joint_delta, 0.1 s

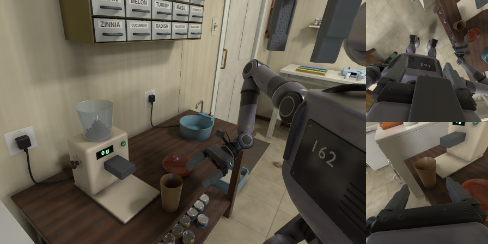R joints 10 101 -77 140 -70 -44 -48, 313 -315 808, 87 30 -40, 33 -94 0, 94. L joints 162 -7 -113 56 -14 110 -119, 277 -33 1258, 0 0 -100, 0 -100 0, 94. Torso joints 293. Camera 490 253 1282, -18 -89 -43, -98 16 7

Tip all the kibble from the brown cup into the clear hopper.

R495556484532460484542500 L500499500499500500500500
